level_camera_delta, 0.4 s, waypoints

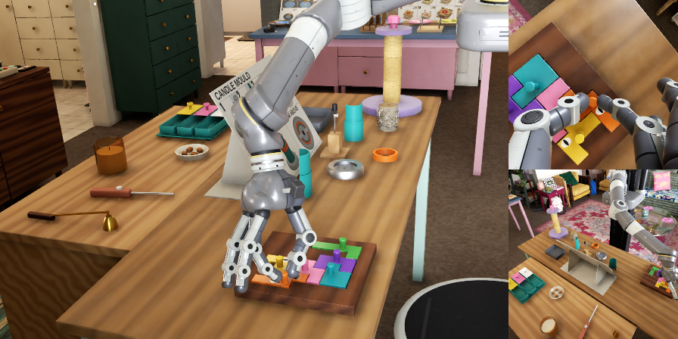R 16 565 901, 9 92 -39, -90 -9 -42, 9, tips 0 -17 176, 30 94 176, 0 14 178, -30 95 176. Base. Camera 613, -2 38 92, 100 6 0

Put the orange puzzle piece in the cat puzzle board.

R501500499501499500510t500495500i500507497m500505500r500507497 B500500500
